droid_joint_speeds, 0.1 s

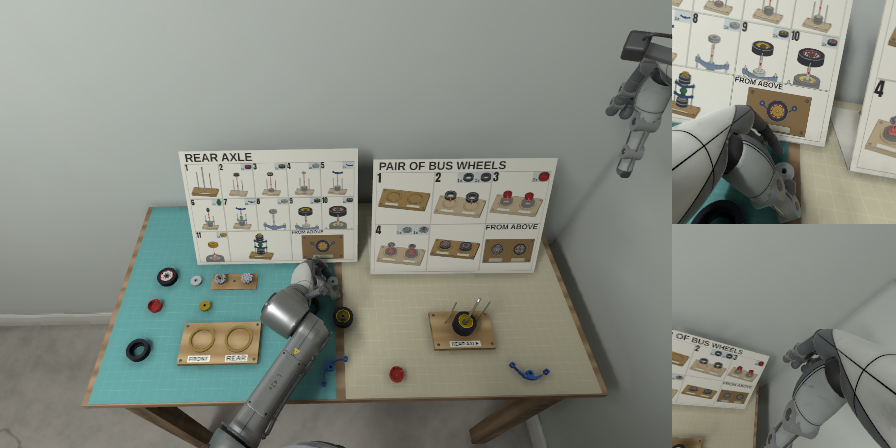R joints 106 35 -57 84 -108 100 -113, 606 47 553, 0 0 -100, 100 0 0, 104, tips 9 -10 133, 25 112 135, 7 113 135, -11 113 131. L joints -14 31 -4 107 14 -39 77, 528 435 15, 47 -48 -74, -70 -72 2, 21, tips 16 -25 122, 17 -77 123, 7 -47 80, -11 -43 71. Torso joints 833. Base. Camera 80 224 908, 55 25 -80, 40 -92 -1

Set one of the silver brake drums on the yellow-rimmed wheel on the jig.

[0.00, 0.00, 0.00, 0.00, 0.00, 0.00, 0.00, 0.00, 0.000, 0.000, 0.000, 0.000, 0.000, 0.000, 0.000, 0.000, 0.000, 0.000, 0.000, 0.000, 0.03, -0.07, -0.02, -0.13, -0.04, 0.09, -0.04, 0.80, 0.000, 0.000, 0.000, 0.000, 0.000, 0.000, 0.000, 0.000, 0.000, 0.000, 0.000, 0.000, 0.000, 0.000, 0.000, 0.00]
